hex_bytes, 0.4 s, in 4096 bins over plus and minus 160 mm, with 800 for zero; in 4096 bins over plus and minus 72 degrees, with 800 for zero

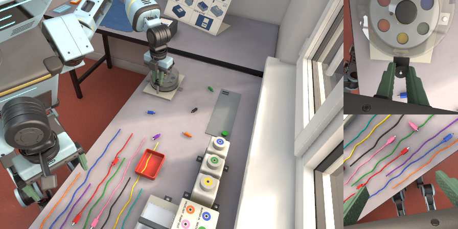R -237 533 270, 0 100 0, -74 0 -67, 110. L -23 642 804, 0 100 0, 87 0 -50, 18. Base. Camera 732, 4 73 68, 100 -6 0

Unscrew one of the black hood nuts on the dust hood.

8008008008008008000007F87FC7FD7FE7FF31FFFF800800800
